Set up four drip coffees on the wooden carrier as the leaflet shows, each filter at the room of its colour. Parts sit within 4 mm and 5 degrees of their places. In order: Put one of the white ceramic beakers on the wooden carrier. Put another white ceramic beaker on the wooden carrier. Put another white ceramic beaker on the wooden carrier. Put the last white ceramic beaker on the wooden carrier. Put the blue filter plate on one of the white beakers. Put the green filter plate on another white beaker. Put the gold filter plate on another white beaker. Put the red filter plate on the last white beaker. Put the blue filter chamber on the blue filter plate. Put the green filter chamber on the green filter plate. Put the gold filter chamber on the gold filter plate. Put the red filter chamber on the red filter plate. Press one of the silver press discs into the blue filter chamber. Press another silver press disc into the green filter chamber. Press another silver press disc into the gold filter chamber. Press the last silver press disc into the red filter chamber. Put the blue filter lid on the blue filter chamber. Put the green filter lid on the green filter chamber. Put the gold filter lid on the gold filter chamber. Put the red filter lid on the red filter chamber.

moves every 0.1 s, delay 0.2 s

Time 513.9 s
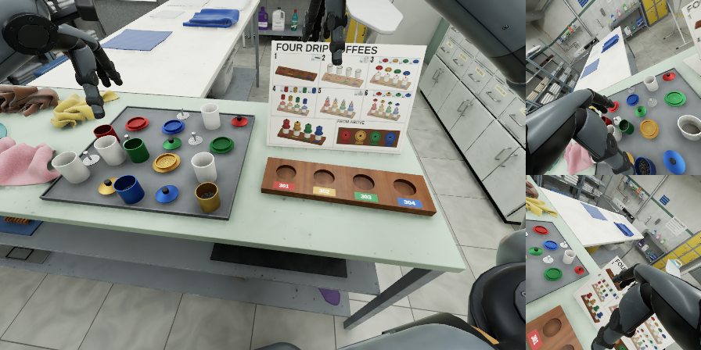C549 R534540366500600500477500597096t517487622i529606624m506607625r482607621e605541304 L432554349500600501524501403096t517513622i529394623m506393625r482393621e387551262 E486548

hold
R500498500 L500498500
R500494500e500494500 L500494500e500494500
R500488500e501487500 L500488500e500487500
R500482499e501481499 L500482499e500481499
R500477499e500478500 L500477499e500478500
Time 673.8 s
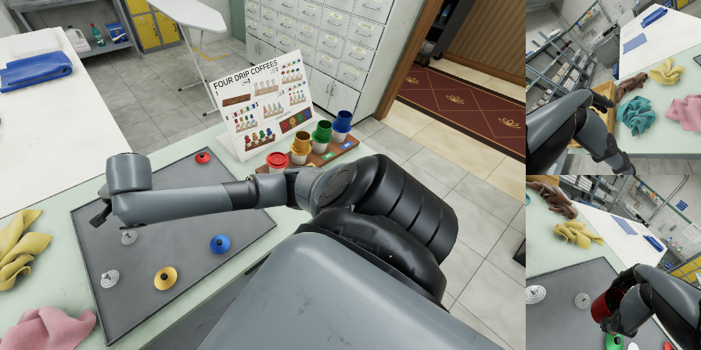C551 R421631327499600500415499552046t516516623i526579624m506578625r486542556e527605326 L359573195500600500589500455096t517513622i529394623m506393625r482393621e430579131 E448550

R547491528500515499500
R547491528500515499500e537493499
R547492528500516499500e536492498
R547493528500516499500
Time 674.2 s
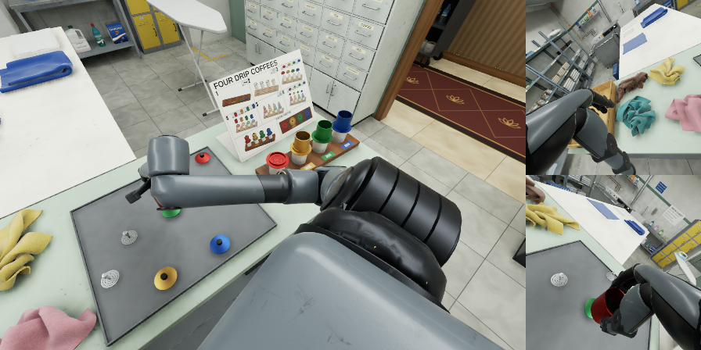C551 R441626339499600500427500569046t516516623i526579624m506578625r486542556e544604326 L359573195500600500589500455096t517513622i529394623m506393625r482393621e430579132 E448550

R547494528500516499500
R547494527500516499500
R547495527500516499500t502513498r500501500
R547495528500516499500
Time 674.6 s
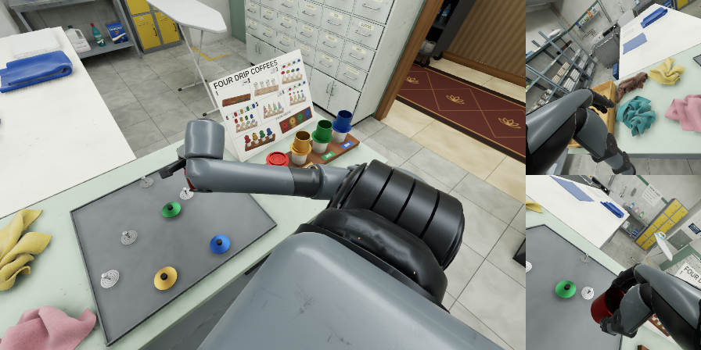C551 R461623351499600500445500584046t516516623i526579624m506578625r486542556e560601323 L359573195500600500589500455096t517513622i529394623m506393625r482393621e430578131 E448550

R547496528500515499500e528492485
R548497527500515499500e527492484
R548497527501514499500e524494483
R547498528501513500500e521496482
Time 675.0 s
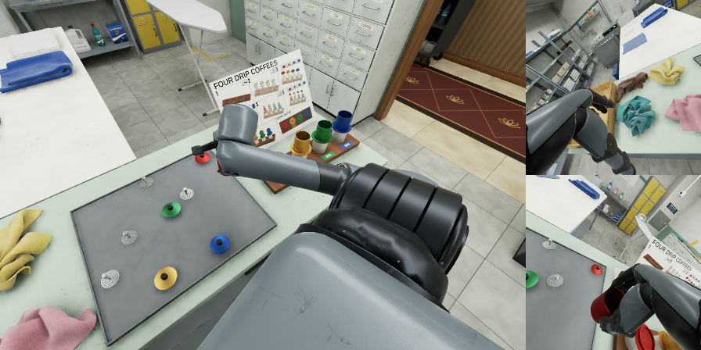C551 R482621363500600499466501594046t517516623i526579624m506578625r486543556e573598317 L359573195500600500589500455096t517513622i529394623m506393625r482393621e430579131 E448550

R547499528500513500500e518496483
R548500527500512499500
R546501526500510499500
R538505522500507499500
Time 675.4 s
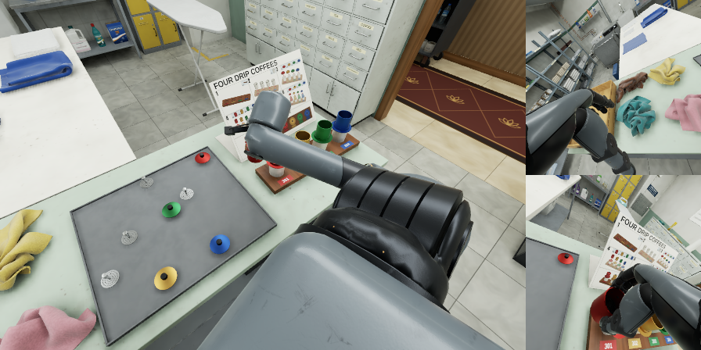C551 R502619375499600500485500599046t517516623i526579624m506578625r486543556e583596309 L359573195500600500589500455096t517513622i529394623m506393625r482393621e430579132 E448550

R528509516500505499500
R515512509
R505514503
R500511500501500500500
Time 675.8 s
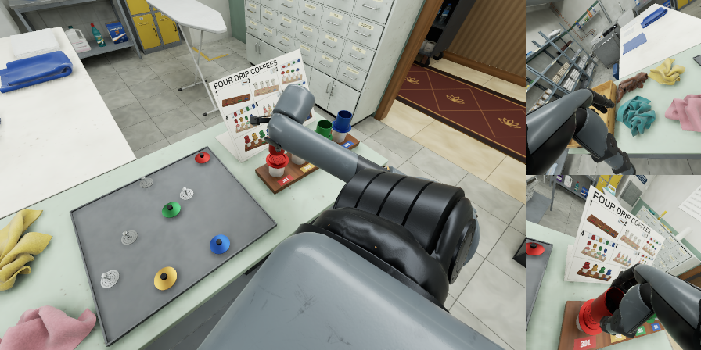C551 R517622383500600499494501600046t517516623i526579624m506578625r486543556e587595303 L359573195500600500589500455096t517513622i529394623m506393625r482393621e430579132 E448550

R499507499
hold
R500501500
hold
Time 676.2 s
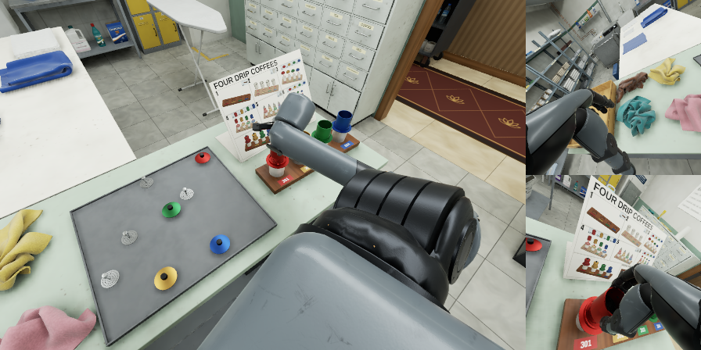C551 R517626384500600500494500600046t517516623i526579624m506578625r486543556e587596301 L359573195500600500589500455096t517513622i529394623m506393625r482393621e430579132 E448550

hold
hold
R500505500
R500509499
R500509499
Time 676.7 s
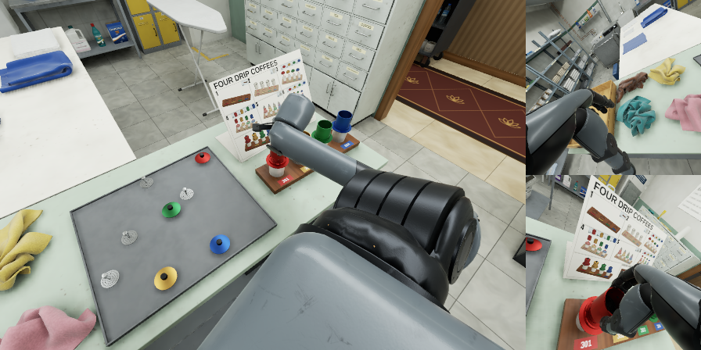C551 R517627384500600500494500600046t517516623i526579624m506578625r486543556e587596301 L359573195500600500589500455096t517513622i529394623m506393625r482393621e430579131 E448550

R500507500
R501506500
R500507500e501498500
R500506500
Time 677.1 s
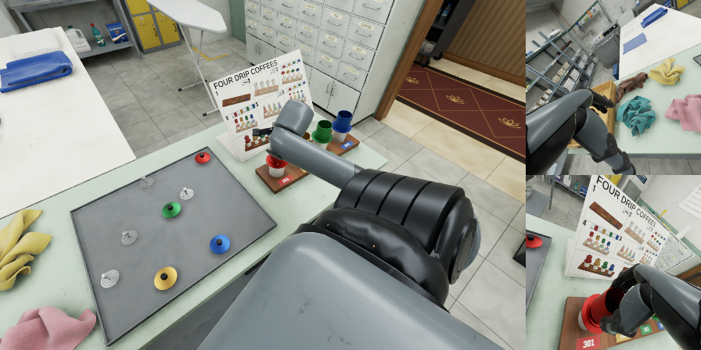C551 R517631384500600500494500600046t517516623i526579624m506578625r486543556e587597300 L359573195500600500589500455096t517513622i529394623m506393625r482393621e430579131 E448550

R500503500
R500502500
R500501500
hold
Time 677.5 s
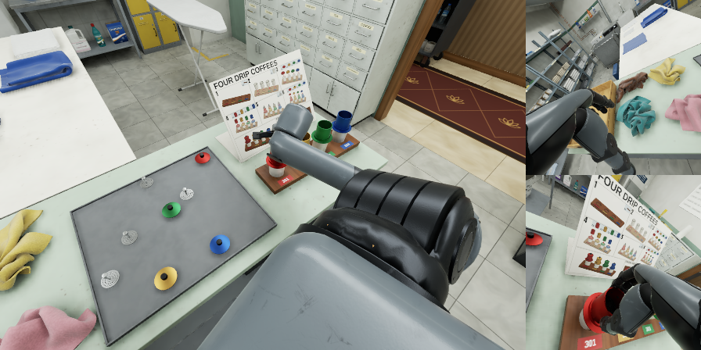C551 R517633384500600500494500600046t517516623i526579624m506578625r486543556e587597300 L359573195500600500589500455096t517513622i529394623m506393625r482393621e430579131 E448550

hold
Rt500506499i500496500m500496499
Rt500499500i500499500m500499500
Ri500501500m500501500
Rt500499500i500502500m500502500
Rt500499500i500503500m500503500
Rt500498500i500503500m500503500
Rt500495500i500504500m500504500r500498504
Rt500496500i500502500r500497506
Rr500498507
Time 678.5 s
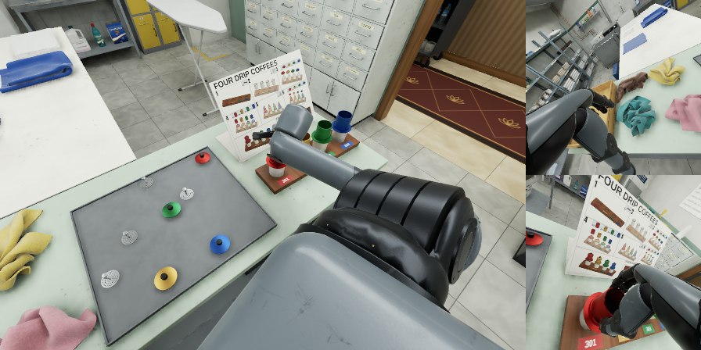C551 R517633384500600500494500600052t517513623i527582624m506581625r486543556e587597300 L359573195500600500589500455096t517513622i529394623m506393625r482393621e430579132 E448550

R500498500r500499506
R500494500r500500504
R500488500t500504500i500497500m500497500r500500503
R500480500t500510500i499491500m500492500
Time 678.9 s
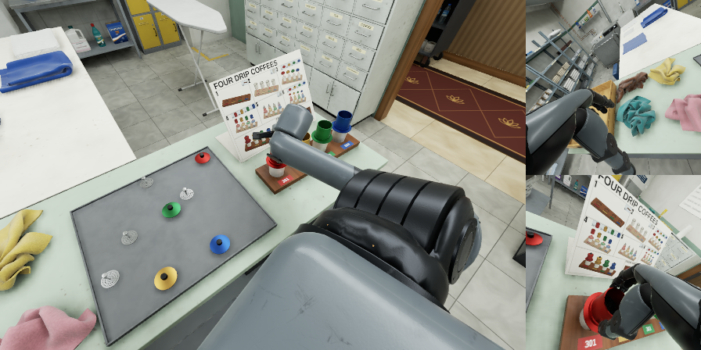C551 R517633384500600500494500600058t517510623i527584624m506584625r487540564e587597300 L359573195500600500589500455096t517513622i529394623m506393625r482393621e430579132 E448550

R496475499t500512500i499488500m500488500
R483476495500498500500t500511500i499488500m500488500
R468481490500495500500t500510500i499493500m500493500
R457490487500493500500t500502500i500499500m500499500r500500499
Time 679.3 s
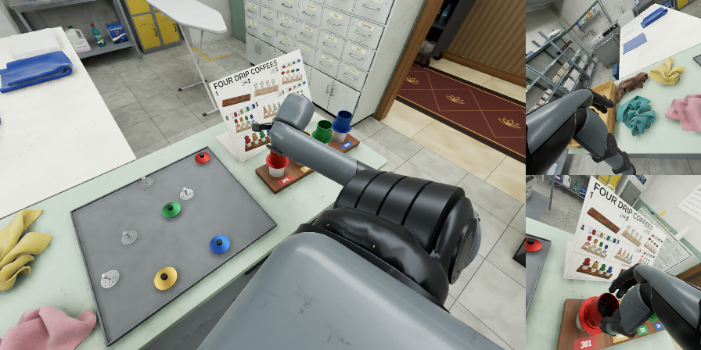C551 R517625383500600500494500600043t517517623i526576625m506577625r487540567e587596302 L359573195500600500589500455096t517513622i529394623m506393625r482393621e430579132 E448550

R450496486501491500500t500499500i500499500m500498500r500499500e482500525
R449502485501490500500t500502500i500497500m500497500r500499500
R450505485500489500500t500504499i500498499m500497499r500500499
R450509485500488501500t500502500i500499500m500498500r500501500
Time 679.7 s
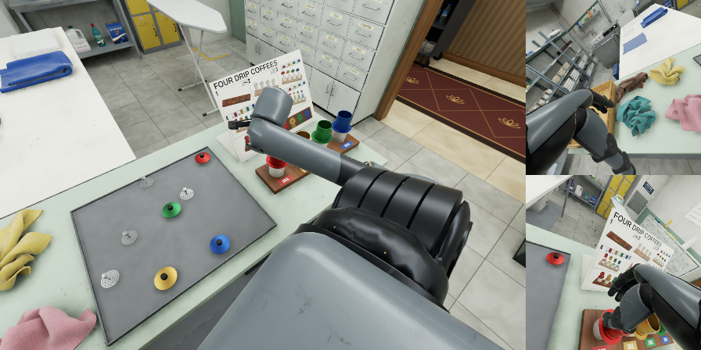C551 R499620378500600501484499599030t517524624i526570625m506570625r487540566e581596311 L359573195500600500589500455096t517513622i529394623m506393625r482393621e430579132 E448550

R450512485500488501500t500501500i500499500m500499500
R451516486500488501500t501505499i500497500m500497499r500500499
R452518486501488501500t501500500i500501500m500499500r500500501
R453521485501489501500t500504500i500499500m500498500r500500499
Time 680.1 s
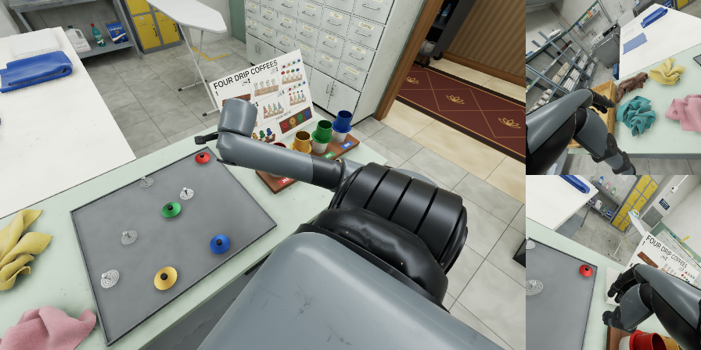C551 R478624372500600502468499595025t517526623i525568624m506567624r487540566e569598320 L359573195500600500589500455096t517513622i529394623m506393625r482393621e430579132 E448550

R455523486500490501500t500497501i500501501m500501501r500500501
R455524486500491502500t500503500i500498500m500499500r500500499
R456525486500492502500t500498500i500499500m500501500r500500501
R464524489500495501500
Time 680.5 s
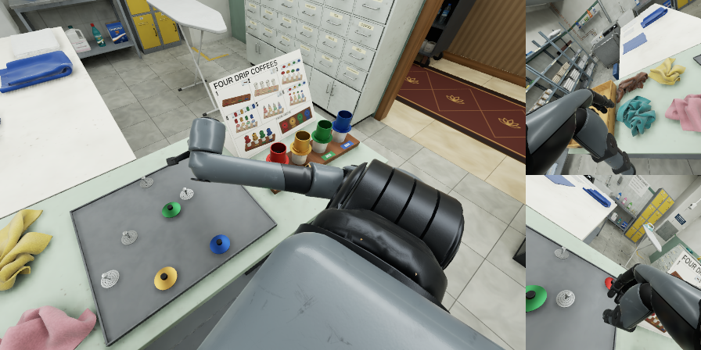C551 R457633366500600502453498588021t517529623i525567625m506565624r487540566e556602324 L359573195500600500589500455096t517513622i529394623m506393625r482393621e430579132 E448550

R475521492500497501500i500501500
R487516496e492503499
R496511499
R501506500
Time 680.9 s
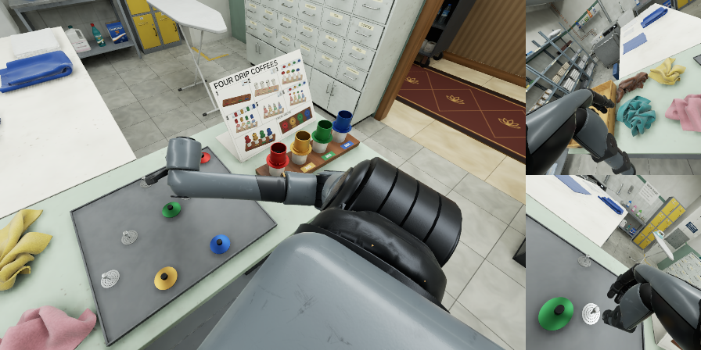C551 R442643361499600502446497584023t517527623i525566625m506566624r487540567e545606323 L359573195500600500589500455096t517513622i529394623m506393625r482393621e430579132 E448550

R501503500
hold
hold
hold
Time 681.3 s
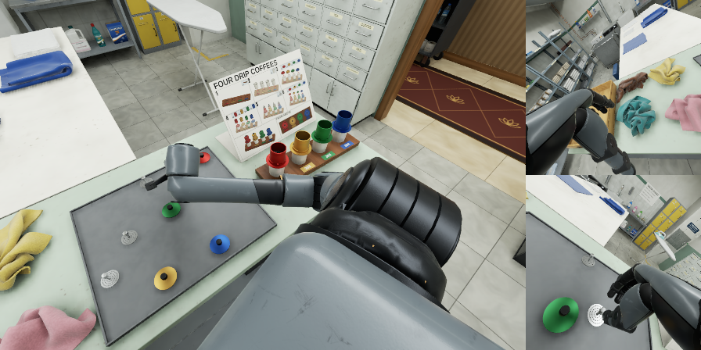C551 R441646361498600503445497584023t517527623i525567625m506566624r487540567e544606323 L359573195500600500589500455096t517513622i529394623m506393625r482393621e430579132 E448550

hold
R501506499
R500512499
R500514499
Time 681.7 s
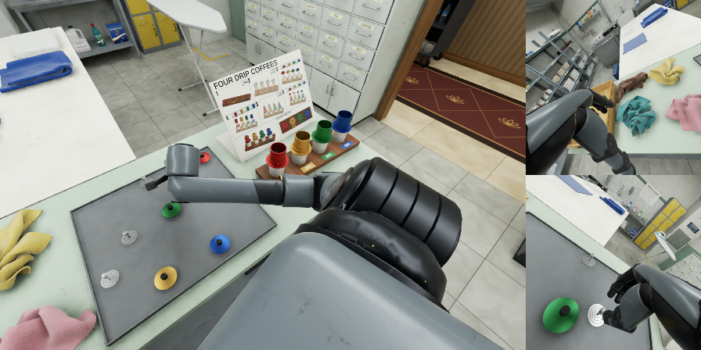C551 R441646361498600503445497584023t517527623i525567625m506566624r487540567e544606323 L359573195500600500589500455096t517513622i529394623m506393625r482393621e430579132 E448550

R500513500t500502500i500498500m500498500
R500511500i500499500m500499500
R500508500t500506499i500498499m500498499r500500498
R500505500t500503500i500497500m500497500r500499500
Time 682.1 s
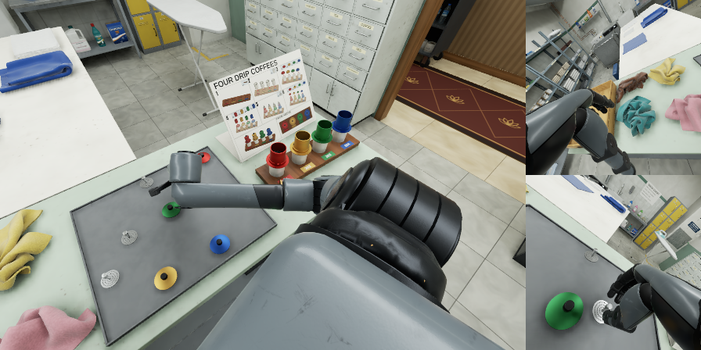C551 R441652360498600502445497584022t517528623i525566625m506565624r487540567e544607322 L359573195500600500589500455096t517513622i529394623m506393625r482393621e430578132 E448550

R500503500i500498500m500499500r500500499
Rt500499501i500500501r500500501
Rm500499500
R500500500t500505499i500498500m500497500r500500499
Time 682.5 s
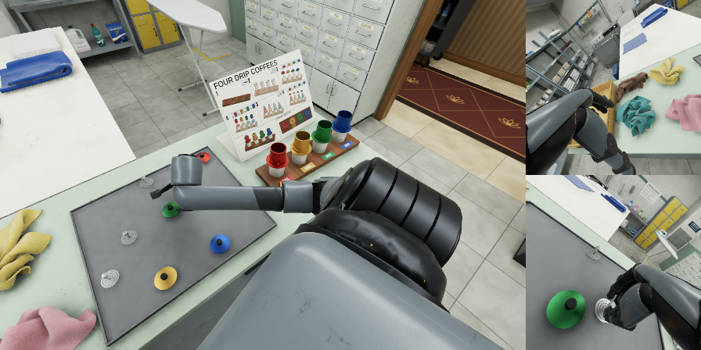C551 R441654360498600502445497584016t517531623i525564624m506563624r487540566e544608321 L359573195500600500589500455096t517513622i529394623m506393625r482393621e430578132 E448550

Rt500505500i500495500m500496501r500500501
Rt500505500i499494500m500496500r500500501
Rt500503500i499495500m500495500r500500501
Rt500504500i499494500m500494500
Rt500499500i499494500m500499500
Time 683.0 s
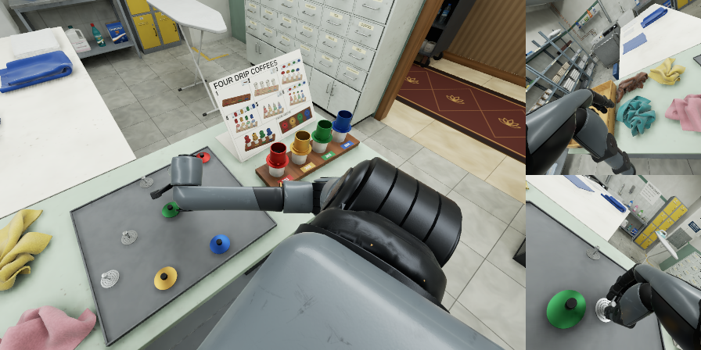C551 R441654360498600502445497584009t517535624i525560625m506560625r487540567e544608321 L359573195500600500589500455096t517513622i529394623m506393625r482393621e430578132 E448550

Rt500501499i500498499m500499499
Rt500506498i500498498m500497498r500500499
Rt501511497i500498498m500496498r500500497
Ri500497499
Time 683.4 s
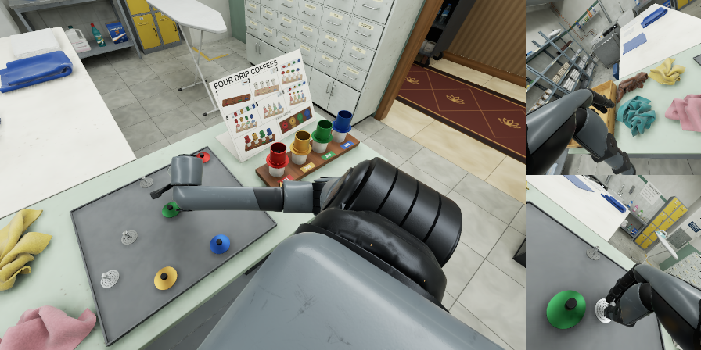C551 R441654360498600502445497584006t517534624i524556625m506557625r487540567e544608321 L359573195500600500589500455096t517513622i529394623m506393625r482393621e430579132 E448550

Rt501508498m500496498r500500497
Ri500496499r500500497
Rm500495498r500500497
Rr500500497
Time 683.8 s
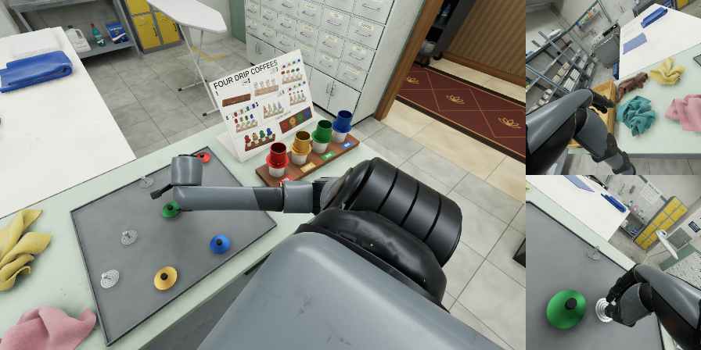C551 R441654360498600502445497584004t517537623i524557625m506557625r487540564e544608321 L359573195500600500589500455096t517513622i529394623m506393625r482393621e430578132 E448550

hold
R500499500r500500497
R500496500
R501491501
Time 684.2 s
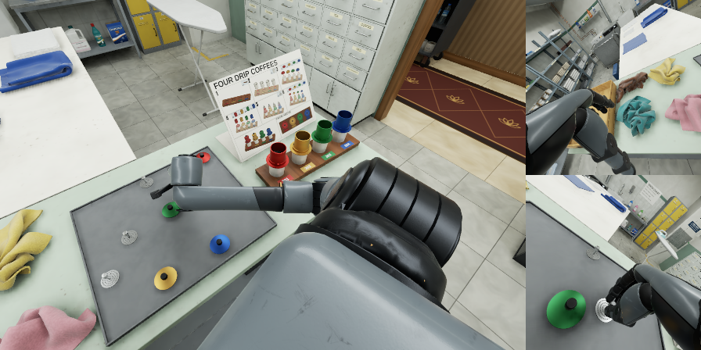C551 R441654360498600502445497584004t517536623i524556625m506557625r487540560e544608321 L359573195500600500589500455096t517513622i529394623m506393625r482393621e430578132 E448550

R507486503r500501498
R514483506501501500500
R523481511500503500500
R532479515500504500500r500502499e525488505
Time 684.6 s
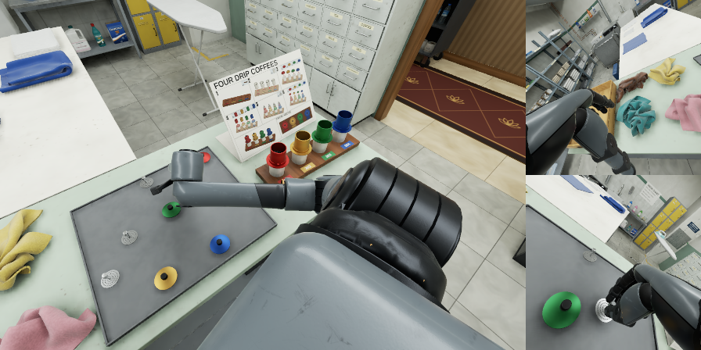C551 R443650361498600503446497584004t517536623i524556625m506557625r487541558e545607322 L359573195500600500589500455096t517513622i529394623m506393625r482393621e430578132 E448550

R539477519500505500500
R543476521500507500500
R545476522500508499500t501509497
R545476522500508499500t501510497i500495498m500495498
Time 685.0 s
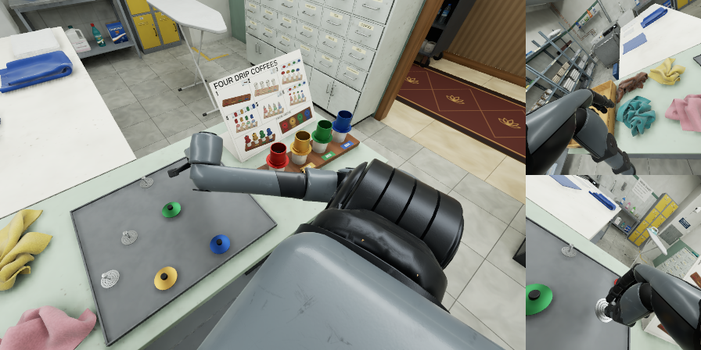C551 R457640368498600503451496587004t517536623i524556625m506557625r486543556e556603323 L359573195500600500589500455096t517513622i529394623m506393625r482393621e430579131 E448550

R545477522500509499500t501511496
R545479522500510500500m500494497e527485495
R546479522500510500500
R547480522500511499500t501509498m500495498
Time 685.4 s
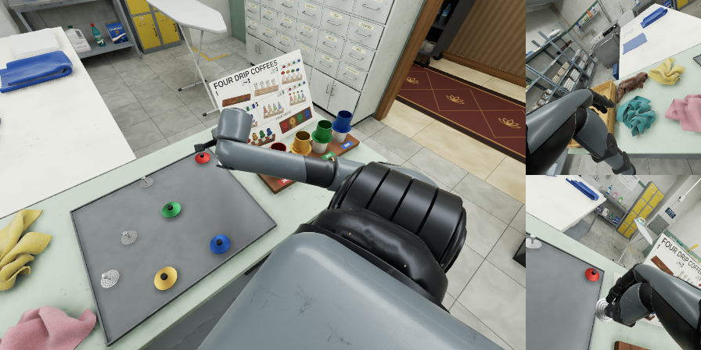C551 R477630378498600503463496593003t517537623i524556624m506557625r486543556e569597321 L359573195500600500589500455096t517513622i529394623m506393625r482393621e430579132 E448550

R547481522500511499500t501510497m500494498
R547482523500511499500
R547483523500512499500t501511496m500494497
R547485523500512500500e513492492
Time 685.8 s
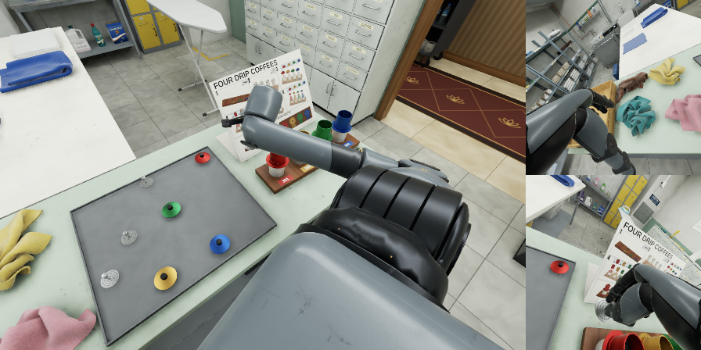C551 R497621388499600504479496598003t517537623i524556624m506557625r486543556e579592317 L359573195500600500589500455096t517513622i529394623m506393625r482393621e430578132 E448550

R548486523500512500500
R548486523500512499500
R548488523500512499500
R548489523500512499500
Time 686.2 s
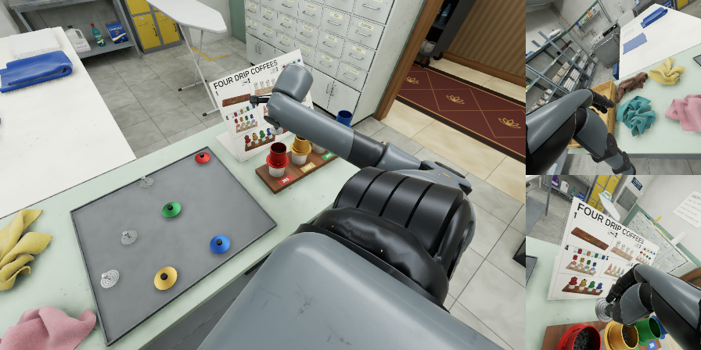C551 R518614398499600504497496600003t517537623i524556624m506557625r486543556e585589313 L359573195500600500589500455096t517513622i529394623m506393625r482393621e430579132 E448550

R549490523500512499500
R549490523500511500500e505493500
R549492523500511500500e505491502
R549493524500510499500
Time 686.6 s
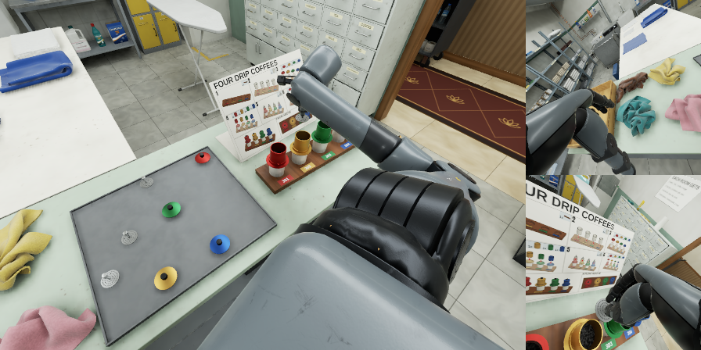C551 R539609408500600503514497599003t517537623i524556624m506557625r486543556e588588312 L359573195500600500589500455096t517513622i529394623m506393625r482393621e430579132 E448550

R548495524500509499500
R548496524501509500500
R549500524501508500500
R547505522500507499500e499491507
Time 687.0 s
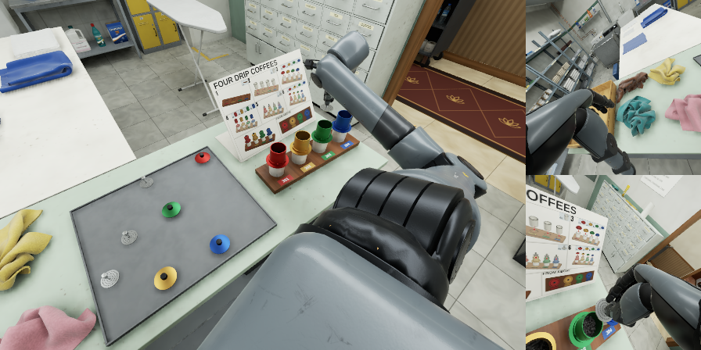C551 R561606419501600503529497596003t517537623i524556624m506557625r486543556e589584313 L359573195500600500589500455096t517513622i529394623m506393625r482393621e430578132 E448550

R536512517500505499500e499494505
R524518512501503499500
R512520506
R503517502
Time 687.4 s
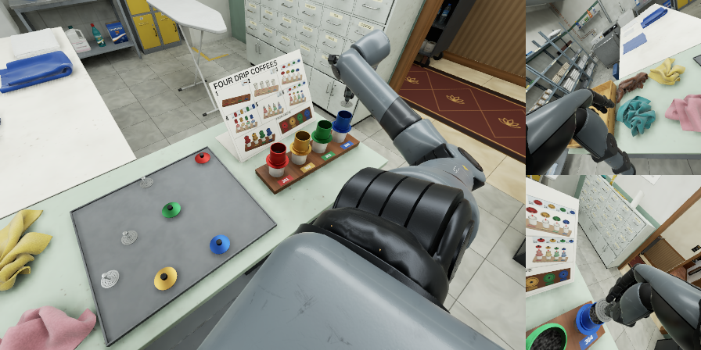C551 R579610428501600502538498593003t517537623i524556624m506557625r486543556e588581316 L359573195500600500589500455096t517513622i529394623m506393625r482393621e430579131 E448550

R499512500t500508498i500496499
R499507499t500507498i500497499m500495498
R500503500
R500501500
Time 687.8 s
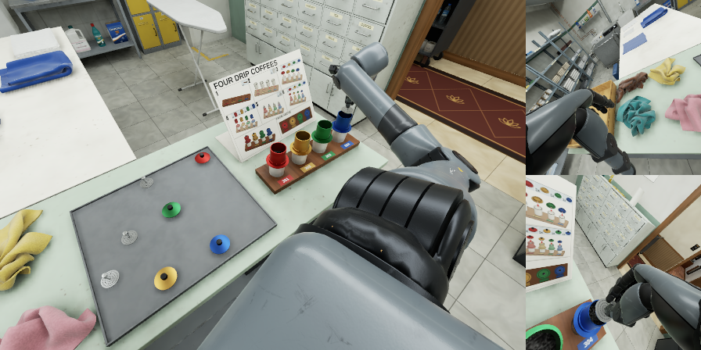C551 R581616429502600503538497592003t517537623i524556624m506557625r486543556e587583316 L359573195500600500589500455096t517513622i529394623m506393625r482393621e430579131 E448550

hold
hold
hold
R499504500
R498508500
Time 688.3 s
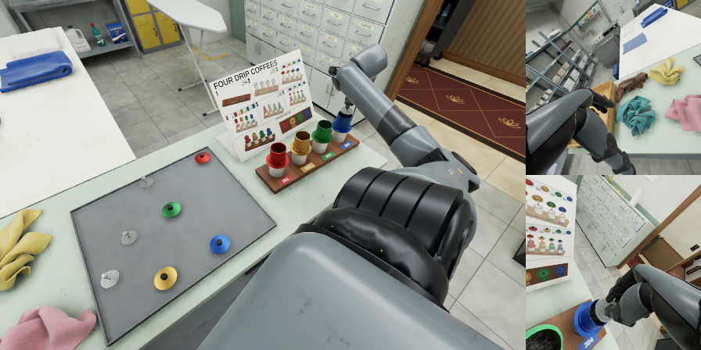C551 R581617429502600503538496592004t517537623i524556624m506557625r486543556e587584316 L359573195500600500589500455096t517513622i529394623m506393625r482393621e430579131 E448550

R499508500
R499507500
R500509500
R500511500
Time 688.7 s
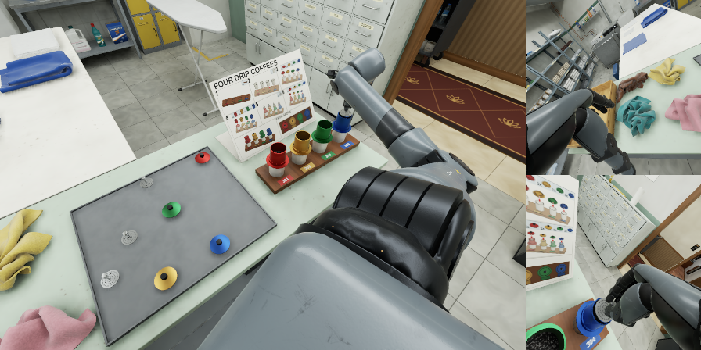C551 R580620429502600503538496592004t517537623i524556624m506557625r486543556e587585316 L359573195500600500589500455096t517513622i529394623m506393625r482393621e430579131 E448550

R500513500
R500514500
R500512500
R500508500
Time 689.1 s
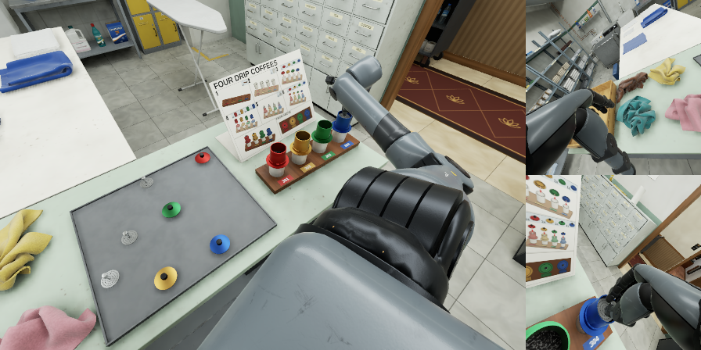C551 R580625429502600503538496592004t517537623i524556624m506557625r486543556e586586315 L359573195500600500589500455096t517513622i529394623m506393625r482393621e430579132 E448550

R500505499
hold
R500502500
Rt500509497
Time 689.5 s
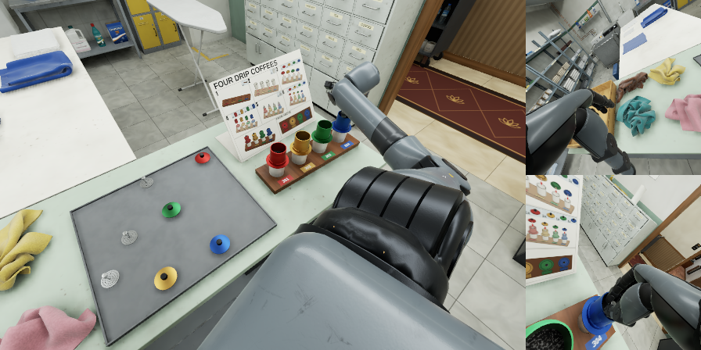C551 R580628429502600503538496592004t517537623i524556624m506557625r486543556e585588315 L359573195500600500589500455096t517513622i529394623m506393625r482393621e430579132 E448550

hold
Rt501511496i500496498m500494497
Rt501508497i500497499m500495498
R500500500t500503500i500499500m500498500
R500499500t500499500i500501500m500501500
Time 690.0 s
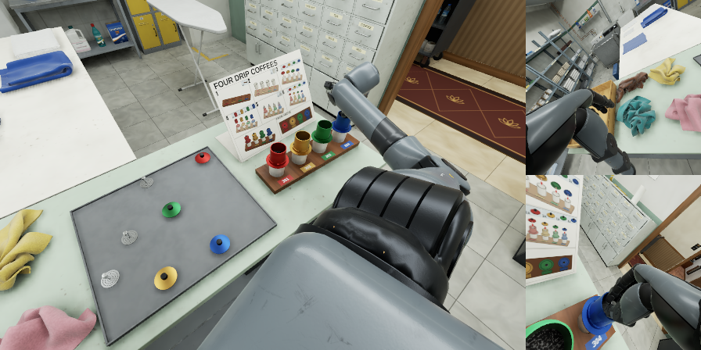C551 R580628429502600504538496592003t517537623i524556624m506557625r486543556e585588315 L359573195500600500589500455096t517513622i529394623m506393625r482393621e430579132 E448550

R500498500t500499500i500501500m500501500
R500497500t500498500i500502500m500502500
R500497500t500498500i500503500m500503500
Rt500498500
